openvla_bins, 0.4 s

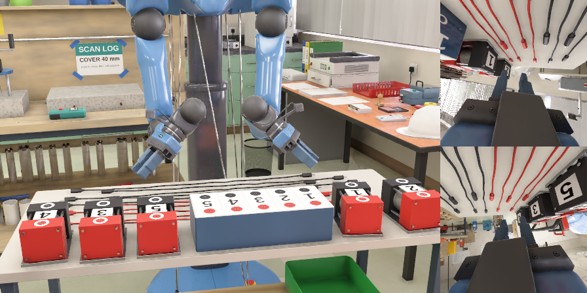R -217 67 1314, -63 75 -21, 55 24 -80, 28. L 263 40 1382, 74 67 -2, 28 -28 92, 28. Base. Camera 1399, -1 -96 -29

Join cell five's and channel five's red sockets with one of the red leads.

124 131 122 128 129 128 75 139 129 126 128 129 128 89 128 128 128
